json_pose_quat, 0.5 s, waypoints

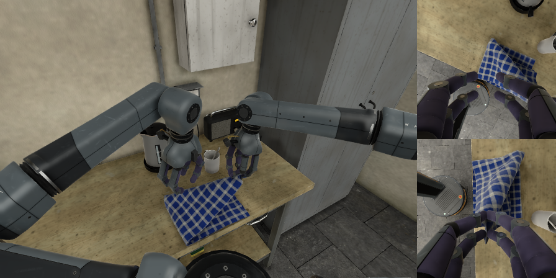R 564 303 208, -15 15 -98, 71 71 0, 0, tips 22 -5 176, 22 7 177, -22 9 177, -22 -10 177. L 413 454 272, 6 12 -99, 93 -36 1, 35, tips 22 27 176, 22 -27 176, -22 -27 176, -22 27 176. Camera 3 223 748, 78 26 -57, 31 -95 -2
{"right": {"position": [0.564, 0.303, 0.208], "rotation": [0.098, -0.381, -0.918, -0.042], "gripper": 0.000, "thumb": [0.022, -0.005, 0.176], "index": [0.022, 0.007, 0.177], "middle": [-0.022, 0.009, 0.177], "ring": [-0.022, -0.010, 0.177]}, "left": {"position": [0.413, 0.454, 0.272], "rotation": [0.034, -0.822, -0.566, -0.058], "gripper": 0.035, "thumb": [0.022, 0.027, 0.176], "index": [0.022, -0.027, 0.176], "middle": [-0.022, -0.027, 0.176], "ring": [-0.022, 0.027, 0.176]}}

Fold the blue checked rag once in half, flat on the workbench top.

{"right": {"position": [0.598, 0.293, 0.308], "rotation": [0.098, -0.378, -0.920, -0.039], "thumb": [0.022, 0.029, 0.154], "index": [0.022, -0.043, 0.140], "middle": [-0.022, -0.039, 0.142], "ring": [-0.022, 0.038, 0.143]}, "left": {"position": [0.390, 0.394, 0.262], "rotation": [0.055, -0.827, -0.553, -0.084], "gripper": 0.036, "thumb": [0.022, 0.029, 0.175], "index": [0.022, -0.027, 0.177], "middle": [-0.022, -0.028, 0.176], "ring": [-0.022, 0.027, 0.177]}}
